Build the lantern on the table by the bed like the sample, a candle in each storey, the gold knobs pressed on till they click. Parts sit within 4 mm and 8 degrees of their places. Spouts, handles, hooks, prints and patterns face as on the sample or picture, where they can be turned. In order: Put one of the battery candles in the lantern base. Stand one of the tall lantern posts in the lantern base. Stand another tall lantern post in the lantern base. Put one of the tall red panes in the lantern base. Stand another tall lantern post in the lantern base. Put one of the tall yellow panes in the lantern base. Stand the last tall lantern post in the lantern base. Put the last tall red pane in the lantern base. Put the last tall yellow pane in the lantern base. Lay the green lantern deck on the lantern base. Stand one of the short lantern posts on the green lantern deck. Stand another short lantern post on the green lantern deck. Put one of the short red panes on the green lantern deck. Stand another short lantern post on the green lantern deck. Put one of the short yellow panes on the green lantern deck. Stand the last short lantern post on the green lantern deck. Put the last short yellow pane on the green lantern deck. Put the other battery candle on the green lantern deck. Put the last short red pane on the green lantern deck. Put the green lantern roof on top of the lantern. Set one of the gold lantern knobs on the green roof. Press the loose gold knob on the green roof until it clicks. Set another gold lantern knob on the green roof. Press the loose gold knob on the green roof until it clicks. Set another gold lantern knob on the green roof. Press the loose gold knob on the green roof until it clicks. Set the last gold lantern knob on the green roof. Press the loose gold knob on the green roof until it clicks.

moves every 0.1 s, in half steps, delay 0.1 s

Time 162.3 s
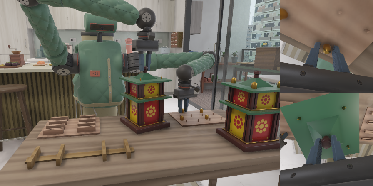C513 R508524474500600500412500452036e384442478 L563585514500600500412500452017e628517621

hold
L498500500
hold
R499490502
R499472502 L498498500
R486454495 L498486500
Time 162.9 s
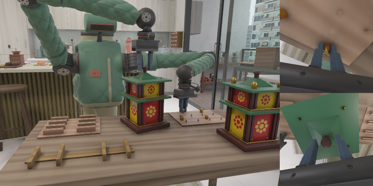C513 R508522474500600500412500452040e383442479 L563585514500600500412500452016e628517621

R469444483 L497470503
R445444464e458492505 L494448501
R425460449e442498498 L489424497
R412472440e430508493 L482406492
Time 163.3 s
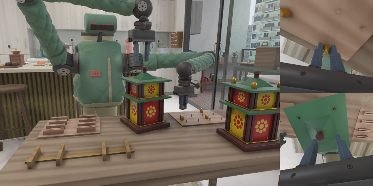C513 R500511469500600500413500452040e372439480 L562577514500600500412500452016e627515621

R410480438e432514493 L470398487
R407478437e431516495 L456398480
R410478440e435516498 L442402476
R410478438e438518499 L433410472e487432427
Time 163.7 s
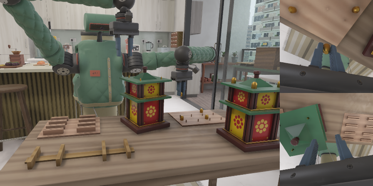C513 R482506456500600500413500452040e355442480 L555556511500600500412500452016e626505612

R410478438e440518499 L424418470e482428420
R413482442e444518500 L419424467e476426415
R421490448e452520498 L416430464e471428410
R438502458e466520496 L412434463e464430408
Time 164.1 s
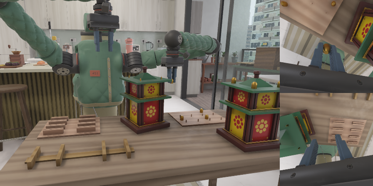C513 R463502443500600500413500452040e341446481 L540539504500600500412500452016e622490596

R461514475e484516494 L410436461e460430409
R481518490500500500500 L411442461e456434410
L416450464e453440415
L433474472e462458433
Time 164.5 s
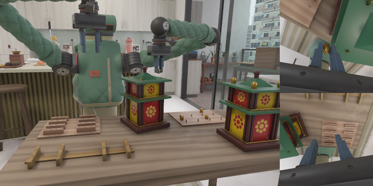C513 R456504438500600500413500452040e337448481 L521526495500600500412500452016e613476579

L454500483
R499500502 L478512493
hold
L498502500
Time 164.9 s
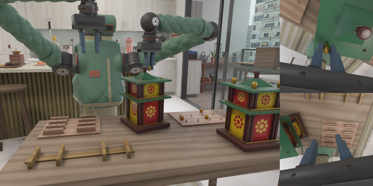C513 R456504438500600500413500452040e337448481 L513525492500600500412500452016e610474573

hold
hold
L496514501
L496526501
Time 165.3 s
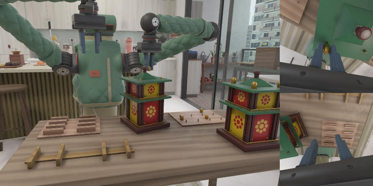C513 R456504438500600500412500452040e337448481 L513526492500600500412500452016e610474573

L497530503
L497526503
L497522503
L498520500
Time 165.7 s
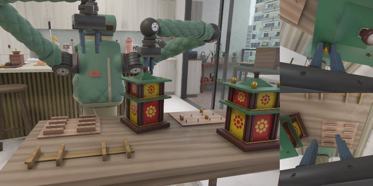C513 R456504438500600500413500452040e337448481 L513531492500600500412500452016e611477572

L498520500e498500492
L498524500e498502492
hold
L499520502
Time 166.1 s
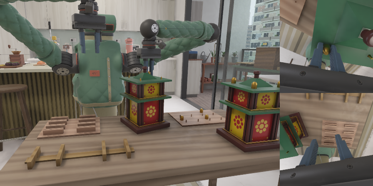C513 R456504438500600500413500452040e337448481 L513533492500600500412500452016e610476572

hold
hold
L499510502500500500500
L499504502
hold
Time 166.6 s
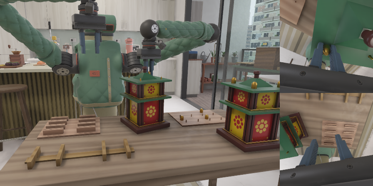C513 R456505438500600500413500452040e337448481 L513533492500600500412500452016e611476572

hold
hold
L497500503
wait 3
L498500500500500500510
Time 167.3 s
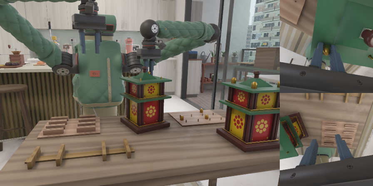C513 R456504438500600500413500452040e337448481 L513533492500600500412500452016e610476572

hold
hold
hold
L499496502
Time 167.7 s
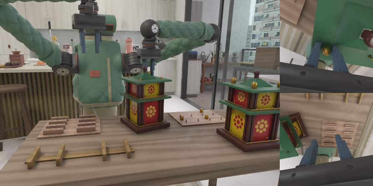C513 R456504438500600500413500452040e337448481 L513532492500600500412500452026e611476572

L499480502
L498468500
L496466501
L496476501
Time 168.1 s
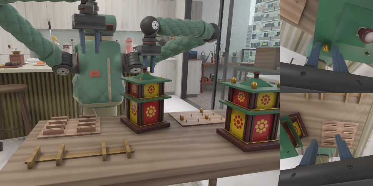C513 R456504438500600500413500452040e337448481 L513527492500600500412500452026e610475572

L497488503
hold
hold
L498500500500500498474
hold
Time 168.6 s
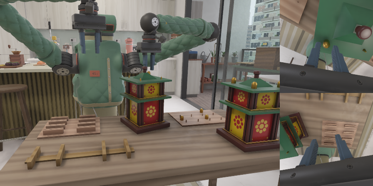C513 R456504438500600500413500452040e337448481 L513525492500600500412500452026e610474572

hold
hold
hold
hold
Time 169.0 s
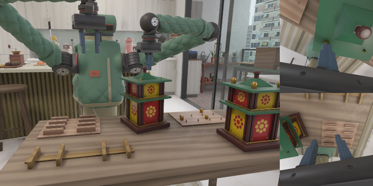C513 R456504438500600500413500452040e337448481 L513525492500600500412500452000e610474572

hold
L498504500
L498508500
L497514503e499500494
L497518503
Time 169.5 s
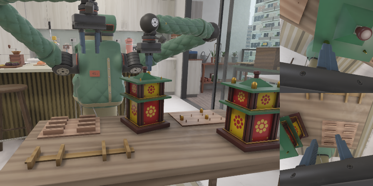C513 R456504438500600500413500452040e337448481 L513526492500600500412500452000e610474572

L497522503500500500500
L499530502
L499536502
L498540500
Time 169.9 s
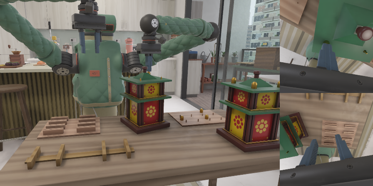C513 R456504438500600500413500452040e337448480 L513527492500600499412500452000e610475572

L499542502
hold
L497530503
L497514503
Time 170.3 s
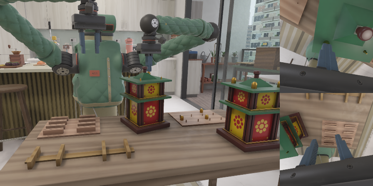C513 R456505438500600500412500452040e337448480 L513527492500600499412500452000e610475572

L497500503e495494495
L497488503e496490499
L497486503e495490497
hold
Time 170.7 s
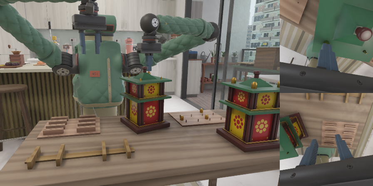C513 R457504438500600500412500452040e337448481 L513525492500600500412500452000e610474573

L497496503
hold
L500500500500500500528
L510496499
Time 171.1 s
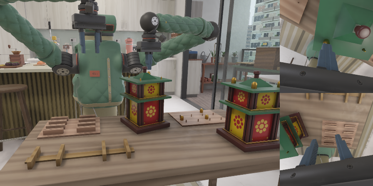C513 R456504438500600500413500452040e337448481 L513525492500600500412500452000e610473573

L526488495
L553500490
L579522488e527538532
L595542486e531546540
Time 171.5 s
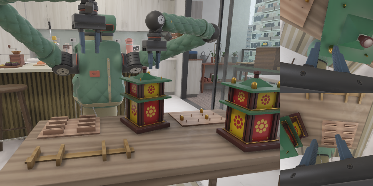C513 R456504438500600500413500452040e337448481 L524525490500600500412500452028e614478579

L601548482e528548538
L595560484e524550531
R496502501 L583572485e521546526
L567588487e516544514
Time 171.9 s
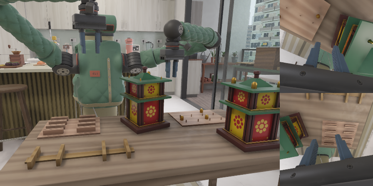C513 R457504438500600500412500452040e337448481 L544537486500600500412500452028e619489587

L551600491e515546509
L538610494e514546505
L524610498e510542498
L514608498e505536488
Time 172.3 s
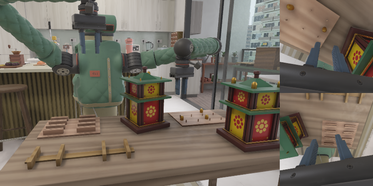C513 R456504438500600500412500452040e337448481 L553560484500600500412500452028e622498590

L508596498e502528485
L502576500e503522487
L499548502e501516489
L499524502e499506490
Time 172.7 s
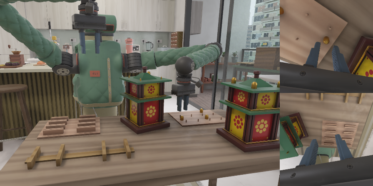C513 R457504438500600500413500452040e337448481 L555576484500600500412500452028e623503589

hold
hold
hold
L498514500
L498528500
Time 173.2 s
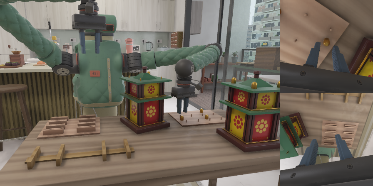C513 R456504438500600500413500452040e337448481 L555577484500600500412500452028e623504589

L498534500
L498532500
L499526502
L499520502
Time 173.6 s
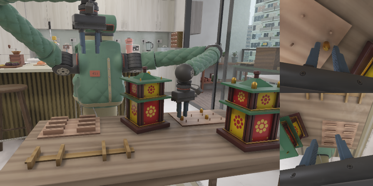C513 R457504438500600500413500452040e337448481 L555584484500600500412500452028e623507588

hold
hold
hold
L496500501500500500472
hold
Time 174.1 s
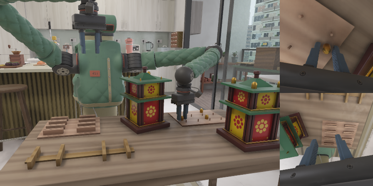C513 R456504438500600500413500452040e337448481 L555585484500600500412500452028e623507587

hold
hold
hold
L499498502
L499488502
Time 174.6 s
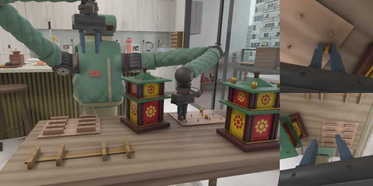C513 R456504438500600500413500452040e337448481 L555585484500600500412500452016e623507587

L498476500e496486493
L498456500e495476495
L498436500
L496418499
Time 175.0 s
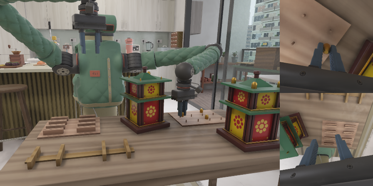C513 R456504438500600500413500452040e337448481 L555576484500600500412500452016e623503589

L491408498
L489400497e492462492
L484396494e488456485
L479400491e486458477
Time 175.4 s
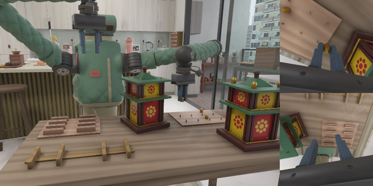C513 R457504438500600500413500452040e337448481 L553556483500600500412500452016e622497589

L472402487e482456470
L462406481e477450460
L450412476e472450447
L439424470e468450438
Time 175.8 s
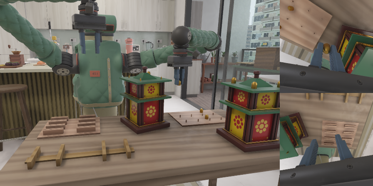C513 R456504438500600500412500452040e337448481 L546536479500600500412500452016e618487583

L427438465e461450427
L424450462e458454426
L427462463e459460430
L444480473
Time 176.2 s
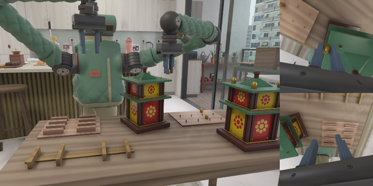C513 R456505438500600500413500452040e337448481 L531525471500600500412500452016e610477569

L465500484
L484512494
L494508500
hold
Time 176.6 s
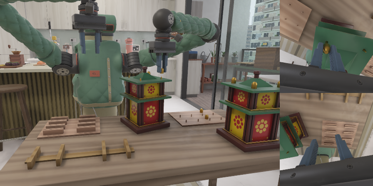C513 R457504438500600500413500452040e337448481 L526525469500600500412500452016e608476565

hold
L498512500
L498524500
L498528500
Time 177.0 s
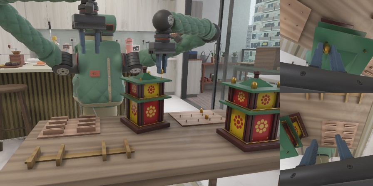C513 R456504438500600500412500452040e337448481 L526528469500600500412500452016e608477565

L497524503
L497520503e495502489
L496516501
L496508501
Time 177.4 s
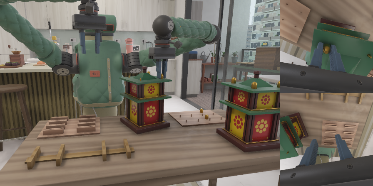C513 R456504438500600500413500452040e337448481 L526531469500600500412500452016e608478565

hold
hold
L498502500500500500500
hold
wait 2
